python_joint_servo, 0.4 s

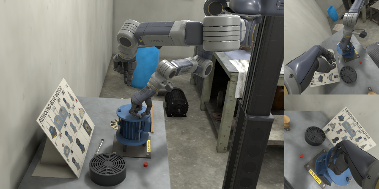R joints 12 7 -61 94 -13 -65 33, 396 50 193, 0 0 -100, 94 34 0, 1, tips 17 35 107, 19 57 109, 7 45 63, -10 43 56, -21 42 51. L joints 62 100 -101 95 131 -57 -62, 447 195 422, 0 0 -100, -16 99 0, 3, tips 15 -38 125, 23 -55 125, 6 -56 125, -10 -40 66, -21 -39 59. Torso joints 819. Base. Camera 406 1308 898, -1 -90 -43, -100 -2 5
right.servo_j([0.207, 0.129, -1.070, 1.641, -0.221, -1.141, 0.578])
right.gripper.move(0.001)
right.move_thumb(0.017, 0.035, 0.107)
right.move_index(0.019, 0.057, 0.109)
right.move_middle(0.007, 0.045, 0.063)
right.move_ring(-0.010, 0.043, 0.056)
right.move_little(-0.021, 0.042, 0.051)
left.servo_j([1.079, 1.737, -1.757, 1.666, 2.292, -0.995, -1.082])
left.gripper.move(0.003)
left.move_thumb(0.015, -0.038, 0.125)
left.move_index(0.023, -0.055, 0.125)
left.move_middle(0.006, -0.056, 0.125)
left.move_ring(-0.010, -0.040, 0.066)
left.move_little(-0.021, -0.039, 0.059)
torso.move(0.819)
base.move(0.000, 0.000, 0.000)

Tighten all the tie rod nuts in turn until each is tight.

right.servo_j([0.207, 0.129, -1.070, 1.641, -0.223, -1.140, 0.578])
right.gripper.move(0.009)
right.move_thumb(0.017, 0.030, 0.107)
right.move_index(0.017, 0.065, 0.108)
right.move_middle(0.007, 0.043, 0.070)
right.move_ring(-0.010, 0.042, 0.060)
right.move_little(-0.021, 0.041, 0.054)
left.servo_j([1.077, 1.737, -1.758, 1.664, 2.292, -0.996, -1.082])
left.move_middle(0.006, -0.057, 0.125)
